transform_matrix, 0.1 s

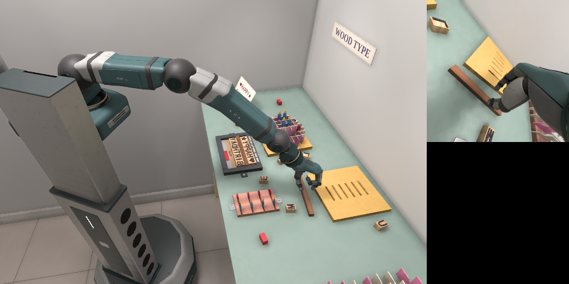R 167 -751 58, -17 -10 -98, 36 -93 3, 13, tips 15 27 124, 15 67 125, 6 43 75. Base. Camera -508 -705 824, 69 31 -66, 37 -93 -5
matrix: 0.916 0.364 -0.166 0.167 0.353 -0.931 -0.098 -0.751 -0.190 0.031 -0.981 0.058; gripper: 0.013; thumb: 0.015 0.027 0.124; index: 0.015 0.067 0.125; middle: 0.006 0.043 0.075
base: 0.000 0.000 0.000

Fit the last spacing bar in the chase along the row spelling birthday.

matrix: 0.916 0.365 -0.165 0.166 0.352 -0.930 -0.103 -0.752 -0.191 0.037 -0.981 0.057; gripper: 0.014; index: 0.015 0.067 0.126
